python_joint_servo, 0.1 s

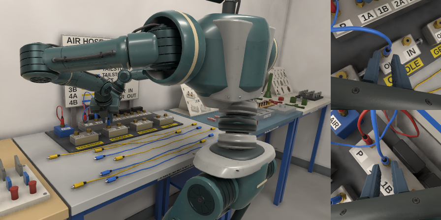R joints 75 1 -91 47 90 -46 -19, 623 85 84, 28 48 -83, 87 -49 1, 20. L joints 77 49 -102 110 53 -41 36, 495 120 83, 44 -39 -81, -65 -76 1, 20. Torso joints 425. Base. Camera -397 653 408, 69 -68 -25, -69 -72 6
right.servo_j([1.307, 0.022, -1.586, 0.819, 1.566, -0.810, -0.330])
right.gripper.move(0.020)
left.servo_j([1.347, 0.852, -1.788, 1.916, 0.927, -0.708, 0.636])
left.gripper.move(0.020)
torso.move(0.425)
base.move(0.000, 0.000, 0.000)

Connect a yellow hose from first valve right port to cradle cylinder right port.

right.servo_j([1.380, 0.147, -1.599, 1.046, 1.526, -0.874, -0.196])
left.servo_j([1.430, 0.935, -1.774, 2.029, 1.020, -0.796, 0.587])
